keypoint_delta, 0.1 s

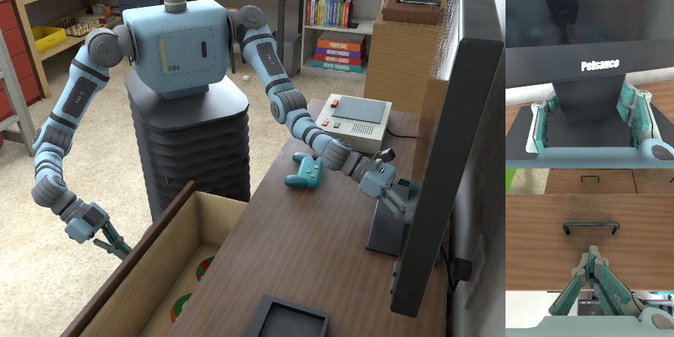R -314 770 738, 72 64 -28, 36 0 93, 0. L 379 647 761, 80 26 -54, -56 0 -83, 82. Camera 939, -1 58 82, 100 1 0

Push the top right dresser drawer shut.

R514500494498500495501500504 L500500500505500508494500491
